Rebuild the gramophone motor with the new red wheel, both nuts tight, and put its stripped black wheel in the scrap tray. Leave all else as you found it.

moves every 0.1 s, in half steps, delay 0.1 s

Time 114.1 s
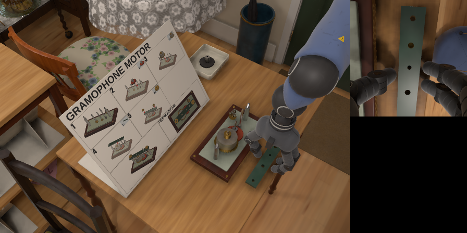C554 R560714366500600500580500440035t500471677i515529678m485529678e627580436

Rt500505500i500495500m500496500
Rm500495500
Rt500499500i500496500
Rt500501500i500499500m500501500
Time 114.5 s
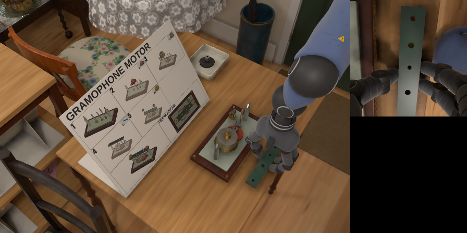C554 R560713366500600500580500440030t500473677i515525678m485526678e627580436

Rt500506498i500497499m500498499
Rt500511497i500494498m500494498
R499496498t500513495i500491497m500491497
R499484498t500512496
R501470497i500491497
R501450497
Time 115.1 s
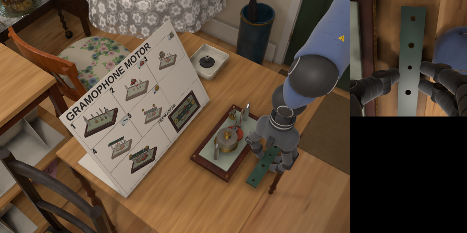C554 R560712366500600500580500440027t500476676i515525678m485525678e629578436

R501430497e535462489
R497412499m500491498e543452484
R492406501e544454481
R474416515e534464483
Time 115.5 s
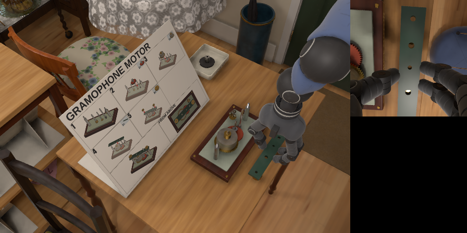C554 R560696366500600500580501440027t500476676i515525678m485525678e638568432

R451432532e513476486
R433462546e488494492
R424486552e470506496
R427496549e465510495
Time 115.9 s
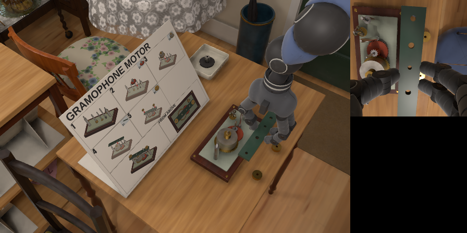C554 R548684375500600500580500440027t500476676i515525678m485525678e636565429

R437500542e468510496
R459508526e476512499
R480516513e485514504
R493512503e492512506
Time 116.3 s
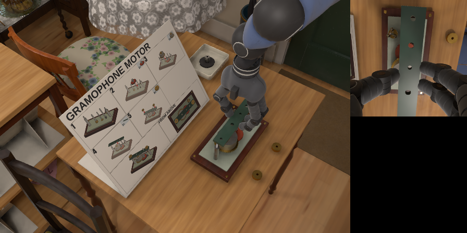C554 R536686383500600500580499440027t500476676i515525678m485525678e630567429

R497502499e497506503
Re499504503
hold
hold
R501500497497502499500
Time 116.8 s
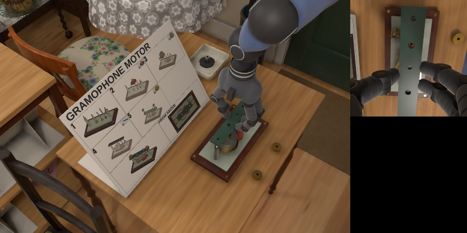C554 R536687384500600500580500440027t500476676i515525678m485525678e630568429

R501504497
R501506497497500499500
R500504496
R498504496
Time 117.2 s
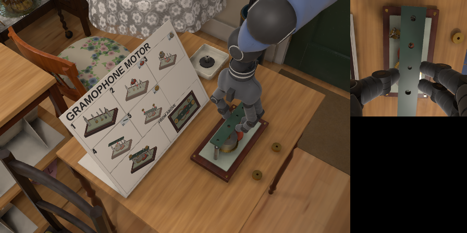C554 R536689384501600498579498439027t500476676i515525678m485525678e630570430

R498504496
R501506497
R501506497
R499508498
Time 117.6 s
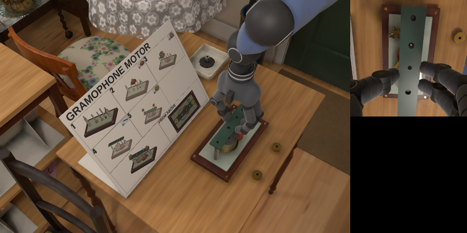C554 R536691384501600498579498439027t500476676i515525678m485525678e629571431

R501510497
R501510497
R500510496e496506502
R500506496
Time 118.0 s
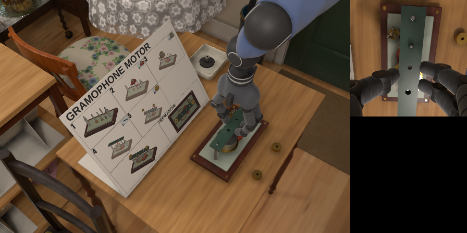C554 R536694384501600498579498439027t500476676i515525678m485525678e628573432

R499502498
R499500498
hold
hold
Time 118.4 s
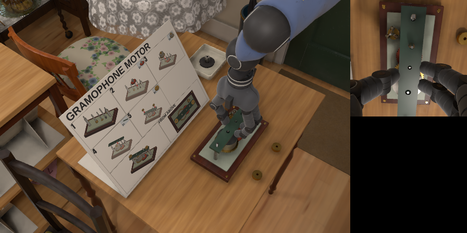C554 R536696384501600498579498439027t500475676i515525678m485525678e627573432

R501498497t500505499i500495499m500495499
Rt500501500i500499500m500499500
Rt500499500i500502500m500502500
Rt500498500i500503500m500503500
Rt500496500i500504500m500504500
Rt500493500i500506500m500506500
Ri500504500
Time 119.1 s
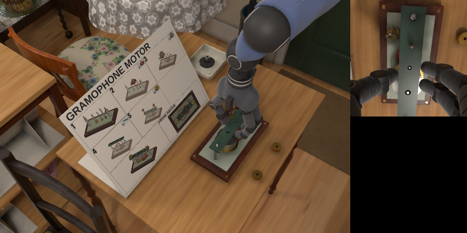C554 R536696384501600498579498439037t500470677i515530678m485530678e627573432

Ri500503500
hold
Rt500499500
R501486497
R498466496
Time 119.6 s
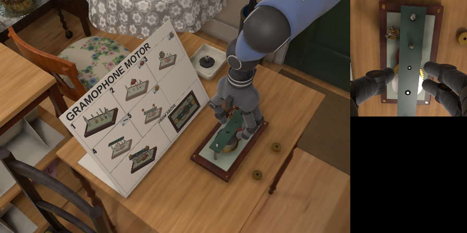C554 R536696384501600498579498439044t500466677i515532678m485533678e628573431

R508446494500496500500
R527436491500486500500e539466490
R551446487500472500500e556466493
R577472482500456500500e568480506
